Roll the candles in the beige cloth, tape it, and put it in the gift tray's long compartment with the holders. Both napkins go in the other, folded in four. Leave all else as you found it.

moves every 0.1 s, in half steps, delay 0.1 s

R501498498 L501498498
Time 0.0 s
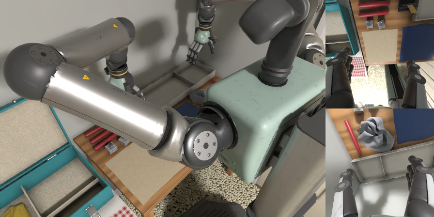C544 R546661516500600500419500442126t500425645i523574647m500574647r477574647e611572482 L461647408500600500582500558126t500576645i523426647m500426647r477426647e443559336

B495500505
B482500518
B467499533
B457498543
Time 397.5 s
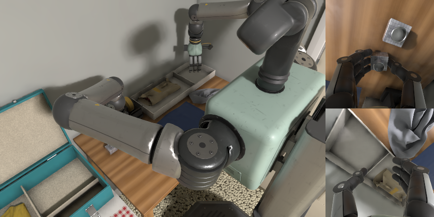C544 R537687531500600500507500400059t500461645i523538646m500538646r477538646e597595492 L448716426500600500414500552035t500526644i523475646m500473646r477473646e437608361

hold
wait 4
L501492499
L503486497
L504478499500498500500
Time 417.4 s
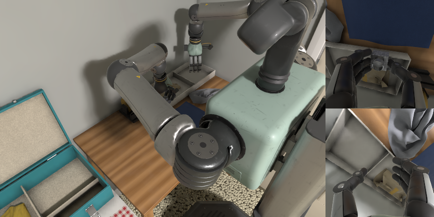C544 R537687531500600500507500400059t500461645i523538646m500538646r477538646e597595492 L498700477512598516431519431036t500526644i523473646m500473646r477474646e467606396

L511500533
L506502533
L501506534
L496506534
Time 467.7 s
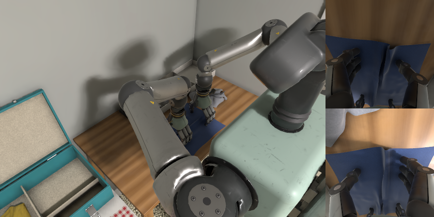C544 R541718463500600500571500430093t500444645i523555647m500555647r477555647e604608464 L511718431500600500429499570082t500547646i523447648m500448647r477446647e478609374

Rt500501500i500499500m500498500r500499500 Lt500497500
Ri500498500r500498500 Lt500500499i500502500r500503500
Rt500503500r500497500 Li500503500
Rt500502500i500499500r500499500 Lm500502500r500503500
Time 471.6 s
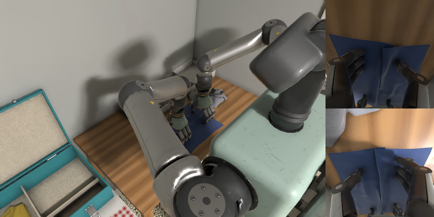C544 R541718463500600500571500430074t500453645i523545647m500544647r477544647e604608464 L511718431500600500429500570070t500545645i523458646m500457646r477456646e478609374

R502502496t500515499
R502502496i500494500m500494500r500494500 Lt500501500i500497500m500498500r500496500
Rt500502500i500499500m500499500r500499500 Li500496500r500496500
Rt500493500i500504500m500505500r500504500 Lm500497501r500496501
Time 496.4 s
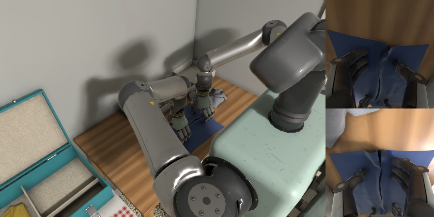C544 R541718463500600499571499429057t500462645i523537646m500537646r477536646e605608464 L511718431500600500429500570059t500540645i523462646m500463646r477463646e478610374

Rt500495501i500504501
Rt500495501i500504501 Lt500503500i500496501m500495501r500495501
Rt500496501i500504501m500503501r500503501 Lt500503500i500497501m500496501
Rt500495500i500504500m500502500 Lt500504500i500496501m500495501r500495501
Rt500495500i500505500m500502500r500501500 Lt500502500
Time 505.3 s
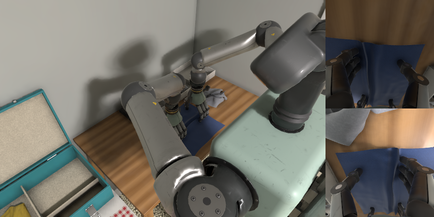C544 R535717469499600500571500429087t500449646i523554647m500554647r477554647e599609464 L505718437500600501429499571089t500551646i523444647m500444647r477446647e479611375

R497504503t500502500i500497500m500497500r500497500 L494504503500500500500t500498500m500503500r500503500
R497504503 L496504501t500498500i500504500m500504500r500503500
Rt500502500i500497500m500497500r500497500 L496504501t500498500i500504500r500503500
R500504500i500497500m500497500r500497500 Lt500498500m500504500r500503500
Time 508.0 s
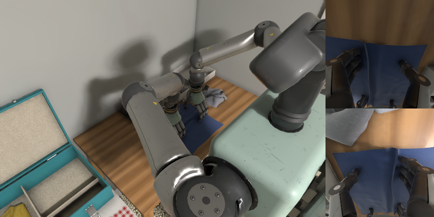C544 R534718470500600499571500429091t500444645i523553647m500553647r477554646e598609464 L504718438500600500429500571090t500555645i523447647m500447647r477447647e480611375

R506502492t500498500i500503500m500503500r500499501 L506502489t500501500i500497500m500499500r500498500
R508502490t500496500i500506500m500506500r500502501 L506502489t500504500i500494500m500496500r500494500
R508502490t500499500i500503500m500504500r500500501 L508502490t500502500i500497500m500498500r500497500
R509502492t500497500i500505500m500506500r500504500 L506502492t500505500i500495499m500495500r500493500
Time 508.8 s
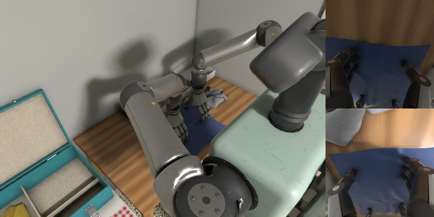C544 R536718468500600499571499429107t500436644i523560647m500561647r477559647e600608464 L506719435500600500429500570104t500561645i523438646m500440647r477439647e478611375

R502502496m500501500r500504499 L500502494m500496500
R498502491m500502500r500501500 L496502490t500501500
R494502487r500499500 L492500485t500499501m500501500r500501500
R488502481t500500501 L488500481i500501500m500503500r500503501
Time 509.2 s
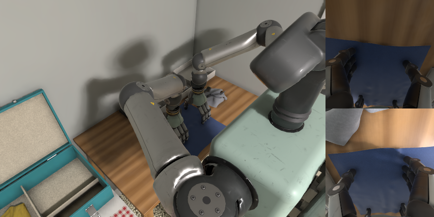C544 R536718467500600499571500429110t500433644i523562647m500561647r477564646e600608464 L506719435500600500429500570113t500565644i523437647m500435646r477435646e478611375

R484502474 L484500477501500501500
R480502469t500501501m500502500 L480500472t500498500
R480502467t500502501 L477500469i500501500
R478502464t500503500m500502499 L475500466t500499500i500501500
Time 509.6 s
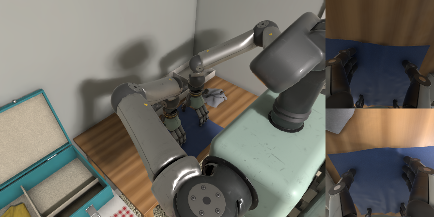C544 R532718462500600500571500429112t500433645i523562647m500562647r477563646e597609464 L503719430500600501429500570108t500564645i523438647m500438646r477437647e473609372

R476502462t500504501i500499500m500499500r500498501 L473500462r500502500
R474502459t500508501i500497500m500497500r500496501 L472500460t500501500
R471502456t500511502i500495501m500495501r500494501 L469500458
R472502455t500509502 L469500458
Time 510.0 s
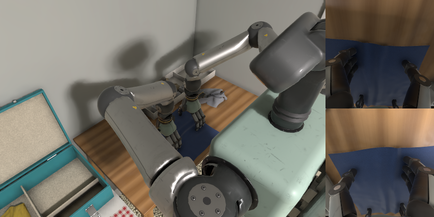C544 R527718455500600500571500429108t500436645i523561647m500561647r477561647e591609464 L497719422500600501429500570108t500563645i523438647m500438646r477438647e465608367

R472502455t500505501i500498500r500497500 L471500459
R472504455499498499500t500502500m500499500e455502492 L471500459
R474504456t500501500 L471500462
R472504458 L471500462
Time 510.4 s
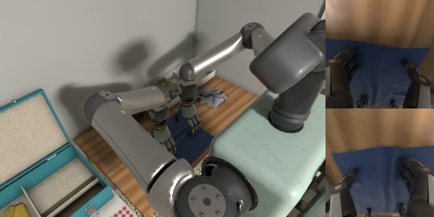C544 R521718446500600500571500430101t500440646i523558647m500558647r477557647e584610463 L490719414500600501429499570108t500564645i523438646m500438646r477438646e457607361

R474504459t500501500 L472500463
R476502462 L476500465
R478502464 L478500466
R480502467 L480500472
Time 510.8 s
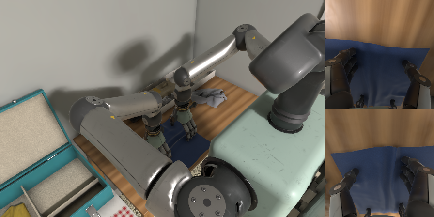C544 R515718438500600500571500430101t500440645i523558647m500558647r477557647e577610461 L485719406500600500429500570108t500564645i523438646m500438646r477438646e450606354

R483502472 L483500475
R488502478t500500499 L487500480
R492502483 L489500485r500500501
R495502488 L493500490i500499500
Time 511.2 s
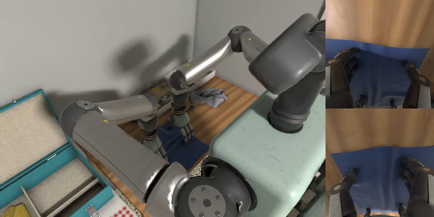C544 R512718433500600500571500430101t500440645i523558647m500558647r477557647e572611460 L481719402500600500429499570108t500564645i523438646m500438646r477438646e447605350

R497502494500500500500
R499502496 Lr500501500
Rr500499500
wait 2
Rt500500501
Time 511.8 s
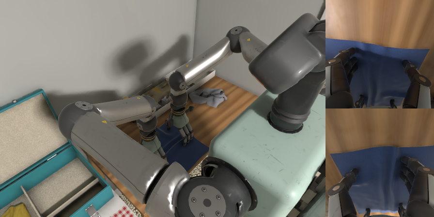C544 R511718433500600499571499430101t500439644i523558647m500558647r477557647e570611459 L480719401500600500429500570108t500564645i523438647m500438646r477438647e446605349

Rt500499501i500502500m500501500r500502500 L500500497
R503502497t500497501i500504500m500504500r500505500
Rt500496500i500505500r500506500
Rm500504500r500505500 Lr500501500
Rt500497500
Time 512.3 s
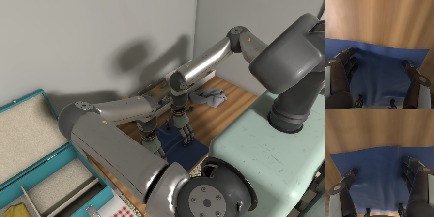C544 R511718432500600500571500430108t500437645i523562647m500562647r477562647e571611459 L480719401500600500429500570108t500564645i523438647m500438646r477438647e446605349

Rm500502500r500501500
Rt500498500m500502499
Rt500497500i500501500m500502499r500501500
R503502497m500502499 L502500496
R506502497i500502500m500501500r500502500
R507502496i500502499 L500500494
R507502496t500498499i500503499m500501500r500503499 L500500494
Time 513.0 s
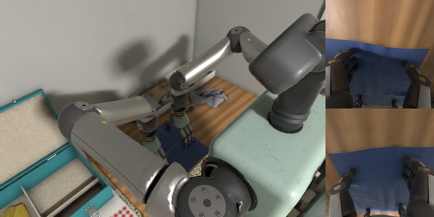C544 R511718432500600500571500430114t500433645i523563647m500565646r477564647e571611459 L480719400500600500429500570108t500564645i523438647m500438646r477438646e446605349

R507502496i500503499 L500500494t500501500r500500501
R507500496i500503500m500501500r500503499
R506500497t500499500i500501500r500503500 L500500494r500499500
R504500499m500501500r500502500
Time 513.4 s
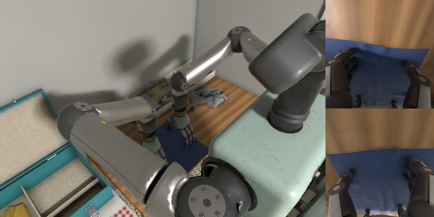C544 R513718432500600500571500430117t500431644i523566646m500566646r477566646e572612460 L480719400500600500429500570109t500564645i523438647m500438646r477438647e445605348

Rr500500501
Rt500500501m500501500
Rt500501501
Rr500499500
hold
Rt500502501r500499500
R501498499m500499500r500499500 L500498497
R501494499t500503501 L500494497
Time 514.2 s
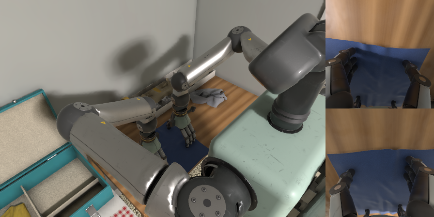C544 R513718432500600500571500430120t500430645i523567646m500567646r477567647e572612460 L480719399500600500429500570109t500565645i523438647m500438646r477437647e445605348

R500488497 L500488500t500499500r500501500
R500482497 L501482499500500500500
R500480497t500502500i500498500m500498500r500498500 L500480497i500501500m500501500
R500482497501500501500t500503501i500497501m500497501 L500480497t500495501i500503501m500503501r500502501
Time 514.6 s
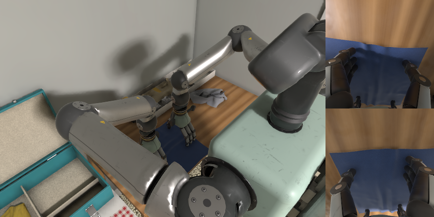C544 R513716432500600500571499430116t500432645i523567646m500566646r477566647e572610460 L480717399500600500429500570109t500564645i523438647m500438646r477438647e445604348

R501486499503500503500t500500499i500498500m500498500r500499500 L500484497t500499500i500501500m500501500r500501500
R501486499504500502500t500502499i500496500m500497500r500497500 L500488497501500501500t500496500i500503500m500503500r500504500
R503488497506500503500t500503499i500495500m500495500r500496500 L499488496504500504500t500498500i500501500m500501500r500501500
R503488497505500506500t500504500i500495500m500495500r500496500 L500488494505500506500t500501500
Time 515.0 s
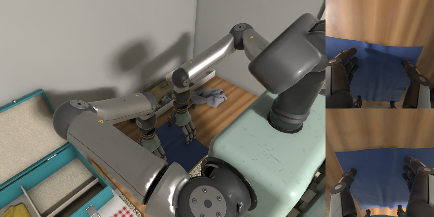C544 R513713432499600501571502430112t500434645i523563647m500563647r477564647e573609460 L480714399499600501429499570104t500562645i523440647m500440647r477440647e445602347

R506488497505500506500t500504500i500495500m500495500r500496500 L500488494508500506500t500499500i500503500m500503500r500502500
R506488497507500507500t500503500i500495500m500495500r500496500 L500488494508500506500t500497500i500504500m500505500r500504500
R506488497508500509500t500505500i500495500m500495500r500495500e510488502 L500488494508500509500t500496500i500504500
R506488497510500508500t500503500i500495500m500495500r500495500 L499490493508500509500t500496500i500505500m500505500r500504500
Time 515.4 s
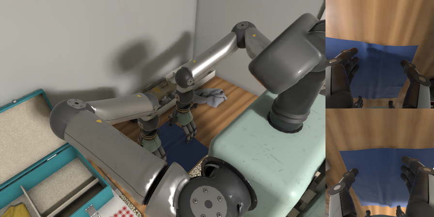C544 R514710432494600506571508430102t500438645i523557646m500557647r477559647e576607461 L480711398495600506429492570100t500560645i523442647m500443647r477442647e444600345

R506488497510500508500t500505500i500495500m500495500r500495500 L500490492510502508500t500494500i500505500m500505500r500504500
R506490497508500509500t500503500i500495500m500495500r500495500 L500490492510500508500t500492500i500505500m500505500r500504500e501488499
R506490497508500509500t500506500i500495500m500495500r500495500 L500490494509500510500t500491500i500505500m500505500r500505500
R507492499511500509500t500508500i500495500m500495500r500495500 L502492496509500510500t500493500i500505500m500505500r500505500
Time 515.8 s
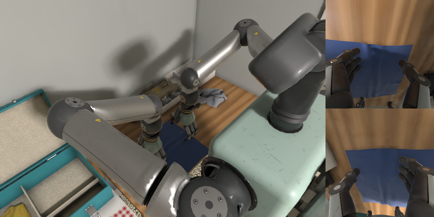C544 R515708432489599512570516431093t500442645i523552646m500552646r477554647e578605461 L480709397490599512430484570090t500556645i523447647m500448647r477446647e444597344

R506494497510500508500t500511500i500495500m500495500r500495500 L502492493508500509500t500493500i500505500m500505500r500505500
R503492497507502507500i500495500m500495500r500495500 L500492494507500507500i500505500m500505500r500505500
R504492499507500507500t500509500i500495500m500495500r500495500 L500494494507500507500t500494500i500505500m500505500r500505500
R506494497507500505500i500495500m500495500r500495500 L500496494507500505500i500505500m500505500r500505500
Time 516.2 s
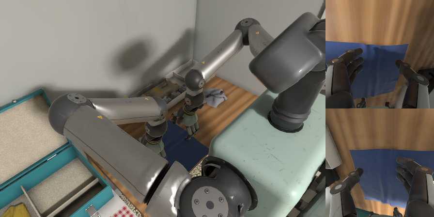C544 R516707432483597518569525432079t500450645i523547646m500547646r477548647e579605461 L480708397483597518431475568077t500548645i523453647m500453647r477451647e445596345

R503496497506500503500t500507500i500495500m500495500r500495500 L502496496504502504500t500498500i500505500m500505500r500505500
R502498496503500503500i500495500m500495500r500495500 L500496497504500504500i500505500m500505500r500505500
R503498497t500501500r500495500 L500498497t500498500i500505500m500504500r500505500
R501498499501500501500t500501500i500499500m500499500r500499500 Lt500496500i500503500r500504500
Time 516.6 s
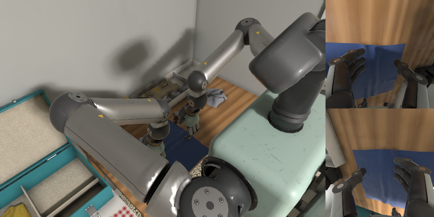C544 R516706432479595522568530433065t500458645i523540646m500541646r477542647e579604461 L479707396479595522433469567067t500544645i523459647m500459647r477458647e445595346

Rt500505499i500498500m500498500r500498500 Lt500498500i500501500r500501500
Rt500500499i500500501m500499500r500499500 Lt500494499i500503500m500504500r500503500
Rt500504500i500497500m500497500r500497500 Lt500498500i500501500m500501500r500501500
Rt500499500i500499500m500499500r500498500 Lt500497500i500502500m500502500r500502500 B497500500
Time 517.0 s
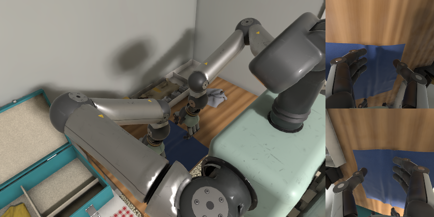C544 R516706432478595522567531433060t500461645i523539647m500538646r477539647e579605461 L479707396478595522432469567060t500540645i523462647m500463647r477461647e445595346

Rr500499500 Lt500501500i500499500m500499500 B485500500
Ri500501500m500501500 Lt500501500 B469500500
Lt500501500 B456500500
Lm500499500 B452500500
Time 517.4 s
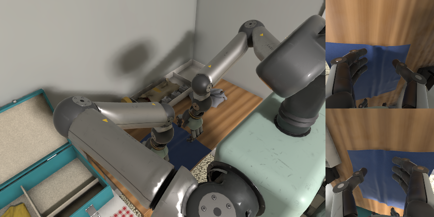C544 R522707426479595522568530433059t500461645i523538647m500538646r477538647e584604457 L485707390479595522432470567059t500540645i523462647m500463647r477462647e450595341

B453500500
B462500500
B478500500
hold
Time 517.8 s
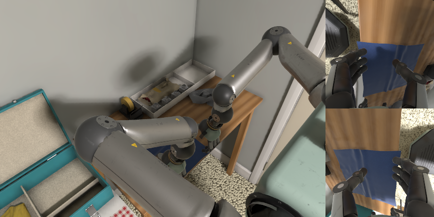C544 R535705412478595523567532433060t500460645i523538647m500538646r477538647e597605442 L498706376478595523433468567060t500540645i523462647m500462647r477462647e463595327

hold
hold
hold
hold
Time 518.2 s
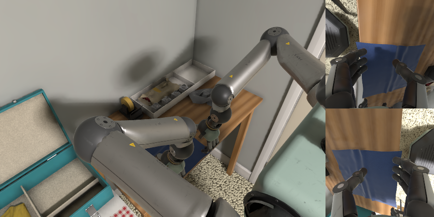C544 R535707413479595522568531433060t500460645i523538647m500538646r477538647e598605441 L498707377479595522432469567060t500540645i523462647m500462647r477462647e464595326

hold
hold
hold
R502500496501500501500t500501500i500499500m500499500r500499500 L502502496501500501500t500499500i500501500m500501500r500502500
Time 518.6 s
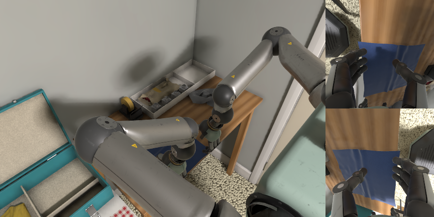C544 R536706412478595522567531433060t500460645i523538647m500538646r477538647e598605441 L499707376478595522432469567060t500540645i523462647m500462647r477462647e464595326

R505502493t500502500 L506502492t500498500r500501500
R509506489503500503500t500506500i500497500m500497500r500497500 L510504488503500503500t500494500i500503500m500503500r500503500
R512508486505500506500t500503500 L512508486505500506500t500497500r500503500
R516512485505500506500t500505500i500495500m500495500r500495500 L515512484507500507500t500495500i500505500m500505500r500505500
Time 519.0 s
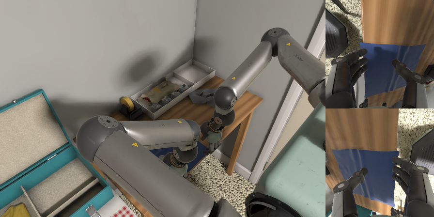C544 R536707411477594523567533433058t500462645i523537647m500537646r477537647e598605441 L500708375477595523433467567057t500538645i523463647m500463647r477463647e465596327

R518514484507500507500t500501500i500499500m500499500r500499500 L518514481507500507500t500498500i500501500m500501500r500501500
R516514482507500507500t500505500i500497500m500498500r500497500 L518516481507500507500t500494499i500503499m500503499r500502499
R514514482508500506500t500502500m500498500 L516516482507500507500t500498500i500503500m500502500r500503500
R515516484508500506500t500505500i500495500m500495500r500495500 L514516482507500507500t500495500i500505500m500505500r500505500
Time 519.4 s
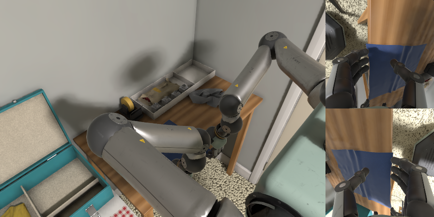C544 R540710408472592528565540435050t500466645i523534647m500534647r477534647e597609441 L503711371472592528435460565049t500533645i523467646m500467646r477467646e468599332

R513516485507500507500t500505500i500495500m500495500r500495500 L512516484505500506500t500495500
R509514489505500506500i500495500m500495500r500495500 L510514488505500506500i500505500m500505500r500505500
R506512492504500504500t500505500i500495500m500495500r500495500 L507512493504500504500t500496500i500505500m500505500r500505500
R505512493504500504500t500501500i500499500m500499500r500499500 L506514495504500504500i500501500m500501500r500501500
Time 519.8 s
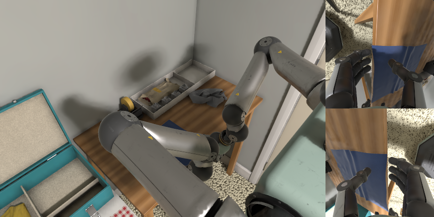C544 R542714405467589532563546437041t500470645i523529647m500529647r477529647e593613440 L506715369468589532437454563039t500529645i523472646m500472646r477472647e473603337

R505514493504500504500t500505499i500497499m500498499r500497499 L503516494504500504500t500494499i500503500m500502500r500503500
R503514494t500502500i500497500m500497500r500497500 L505516493504500504500t500498500m500502500
R503514494503500503500i500498500m500499500r500498500 L503514494t500498500i500501500m500501500r500502500
R503514494506500503500t500505499i500497500m500497500r500497500 L504512496503500503500t500495499i500503499m500503499r500503499
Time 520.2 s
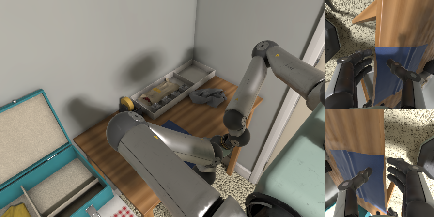C544 R543717405465587534561549438034t500474644i523525646m500526646r477525646e592617440 L506718368465587535438451562033t500525644i523475646m500475646r477475647e476607341

R503512494t500502500i500498500m500498500 L503510497504500502500t500499500i500503500m500502500r500502500
R502508496503500503500t500501500i500499500m500499500r500499500 L502510496504500502500t500499500i500501500m500501500r500501500
R502506496503500503500t500503500i500498500m500498500r500498500 L502508496503500503500t500496499i500502500m500502500r500502500
R501502499503500503500t500501500m500498500 L501504499503500503500t500500501m500501500r500501500
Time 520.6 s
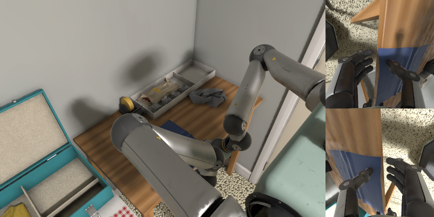C544 R543720404463585537560552440031t500476644i523523646m500524646r477524646e591620439 L507721368464586537439448560029t500523644i523477646m500476646r477477646e478610342

R500500500503500503500t500501500i500499500m500499500r500499500 L499500501503500503500t500499500i500501500m500500501
R497500500503500503500t500504499i500497499m500498499r500497499 L497500500503500503500t500497500i500502500m500502500r500502500
R496500501t500501500i500498500m500498500r500498500 L496500501503500503500t500499500m500502500
R496500501501500501500i500499500m500499500r500499500e499494499 L496500501i500500501m500501500r500501500
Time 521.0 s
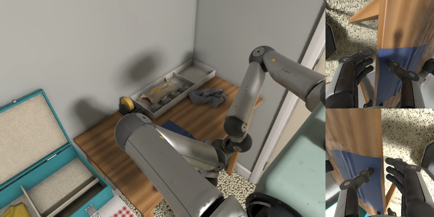C544 R543720405462584538559554440027t500477644i523522646m500523646r477522646e590621439 L506721368462584538440446560027t500522644i523478646m500477647r477478646e479611344

R496498501503500503500t500503499i500498500m500498500r500498500e496496498 L499500501501500501500t500496499i500502500m500502500r500502500
R497498500501500501500t500501501m500499501 Lt500500501i500502500m500502500
R499500499499500499500t500500501i500500501m500500501r500500501 L499500499499500499500t500499500i500501500m500501500r500501500
R500500497496500496500t500503500i500498500m500499500r500498500 L499500499496500496500t500496499i500503499m500503499r500502499
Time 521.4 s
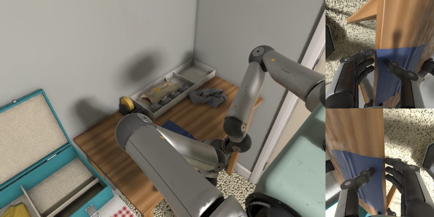C544 R542721406461583539559555441023t500480644i523520646m500521646r477520646e590621439 L506722369461583539441445559023t500520644i523480646m500479646r477480646e480611344

R500498497493500493500t500501500m500498500 L499500499493500493500t500499500i500502500m500502500r500502500
R499498499492500491500i500499500r500499500 L500500497492500491500t500499500i500501500m500501500r500500501
R499500499492500491500t500504498i500498499m500497499r500498499 L501500499492500491500t500496499i500501500m500501500r500501500e480484481
R500500497493500493500t500501500i500499500m500498500r500499500 L501500499495500494500t500501500i500501500m500501500r500501500
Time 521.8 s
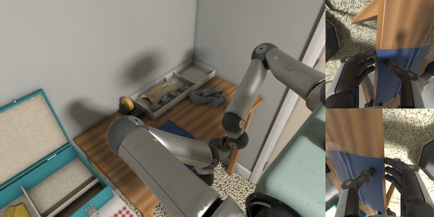C544 R542721406465587535562549438021t500480644i523519646m500519647r477519646e592619440 L505722369465587534438451562021t500520644i523481646m500481646r477481646e475610340

Rt500502500 L501502499496500496500t500498500
Rt500505499i500498500m500498500r500498500 Lt500495499i500502500m500502500r500502500
Rt500508498i500497499m500497499r500497499 Lt500492498i500503499m500503499r500503499
Ri500497499m500497499r500497499 Li500503499m500503499r500503499
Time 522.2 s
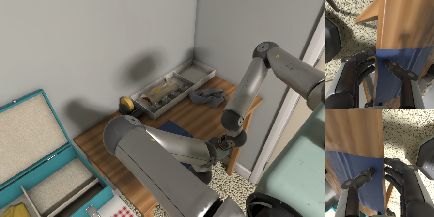C544 R542721406467589533563546437019t500481644i523517646m500517646r477517646e593618440 L505721369467589533437454563019t500519644i523483646m500482646r477483646e474608339

Rt500499501i500501501m500501501r500501501 L500504497t500500501i500499501m500500501r500499501
Ri500502501m500502501r500502501 Lt500502501i500498501r500498501
Rt500497502
R501504499500500500500 L500504497501500501500
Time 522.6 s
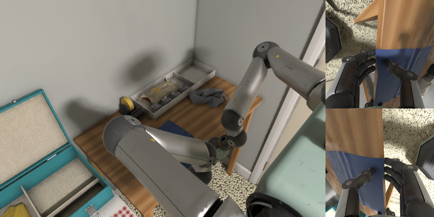C544 R542720406467589533563546437018t500482644i523517646m500517647r477517646e593618440 L505721369468589533437454563018t500519645i523483647m500483647r477483646e474608339

R501504499501500501500t500497501i500501500m500501500r500501500 L500504497503500503500t500502501i500499500m500499500r500499500
R501506499504500504500i500501500r500501500 L500506497504500504500r500499500
R503506497508500506500t500497501i500502500m500501500r500502500 L500506497505500506500t500502501i500499500m500498500r500498500
R503506497508500506500m500501500r500501500 L502506496507500507500t500502501i500499500
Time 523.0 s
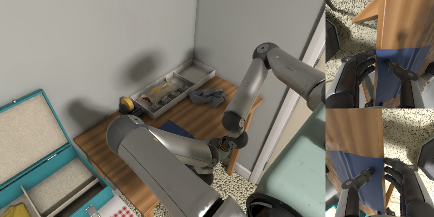C544 R542721406465587535561550439021t500479645i523518647m500518647r477518647e593619440 L506722369465587535438450561020t500520645i523482647m500482647r477482647e475609340

R502506496507500507500t500499500i500500501m500500499 L502506496508500509500t500501501m500500499r500499500
R504504496507500507500t500501500i500499500m500499500r500499500 L502506496508500509500m500501500r500501500e531514528
R504504496510500508500t500502500i500498500 L502504496507500507500i500501500m500502500r500502500e538504530
R506502495510500508500t500504499m500499500e468522483 L503504494508498509500t500496499m500501500e548504532
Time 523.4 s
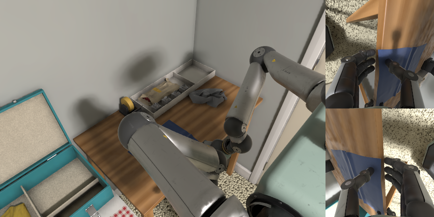C544 R543721405460583540558556442023t500478645i523518647m500518646r477518647e591622439 L506722368460582540442443558022t500522645i523481647m500482647r477481647e481611345

R505502490510500508500t500508498i500497499m500497499r500497499e456518478 L502504493509498510500t500492497i500503499m500503499r500502499
R504506483508500509500e403494453 L503504494509500510500i500503499r500502499e552516531
R503504489509500510500t500507498i500497499r500497499e354470422 L506502492508500509500
R502500496508500506500t500507498i500499500e364462410 L506502492507500507500e560506527
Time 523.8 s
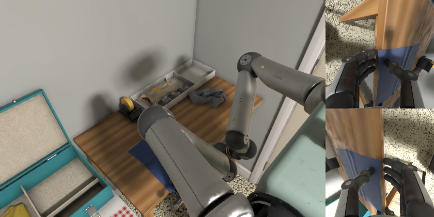C544 R543722404454577544554564446019t500479645i523516646m500516646r477516646e578624433 L506723368454576545446436554017t500519644i523484646m500484646r477484646e492613352

R500498500506502503500i500499500e400468423 L503502494507500507500t500495499i500501500m500501500r500501500e568496527
R501498501504502502500t500506498i500499500m500498500r500499500e446484452 L503502497505500506500t500496499e556500522
Rt500507498i500498500r500498500e481496482 Le531500510
R503500497500500500500t500506498i500498499m500497500 L501500499501500501500t500495499i500501500m500501500r500501500
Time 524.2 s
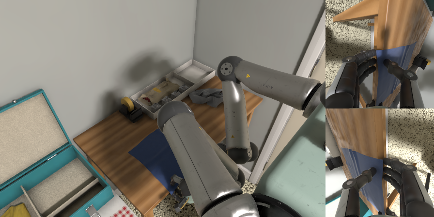C544 R543722405452573548552568448013t500484644i523514646m500514646r477515646e556618418 L507723367451572549449431551015t500518644i523485646m500485646r477485646e505614358

Rt500497501i500500501m500500501r500500501 L500500497t500494499i500502500r500501500
Rt500500501i500500501m500501500 Lt500493498m500502499r500502499
Rt500504499i500499500m500499500r500499500 Lt500493498i500502499m500502499
Rt500508498i500496499m500497499r500497499 Lt500496499i500501500m500501500r500501500
Rt500499501i500501500m500500501r500499500 Li500499500
